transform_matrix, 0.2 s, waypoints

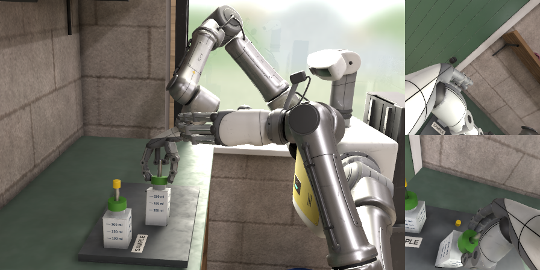R 530 -30 997, 6 24 -97, 87 -49 -7, 47, tips 13 19 134, 26 82 136, 7 82 136, -11 43 72. L 432 243 1239, 32 -94 -14, -94 -34 9, 104, tips 9 10 133, 25 -112 135, 7 -113 135, -11 -113 131. Camera 552 1123 1466, -11 -95 -29, -99 11 3
right matrix: 0.490 0.870 0.057 0.530 0.839 -0.488 0.240 -0.030 0.237 -0.070 -0.969 0.997; gripper: 0.047; thumb: 0.013 0.019 0.134; index: 0.026 0.082 0.136; middle: 0.007 0.082 0.136; ring: -0.011 0.043 0.072
left matrix: 0.135 -0.937 0.321 0.432 -0.105 -0.336 -0.936 0.243 0.985 0.093 -0.144 1.239; gripper: 0.104; thumb: 0.009 0.010 0.133; index: 0.025 -0.112 0.135; middle: 0.007 -0.113 0.135; ring: -0.011 -0.113 0.131

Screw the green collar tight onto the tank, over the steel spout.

right matrix: 0.491 0.870 0.052 0.529 0.842 -0.489 0.226 -0.030 0.222 -0.067 -0.973 0.997; gripper: 0.040; thumb: 0.014 0.023 0.134; index: 0.026 0.078 0.136; middle: 0.007 0.076 0.136
left matrix: 0.134 -0.937 0.322 0.432 -0.106 -0.336 -0.936 0.243 0.985 0.091 -0.145 1.239
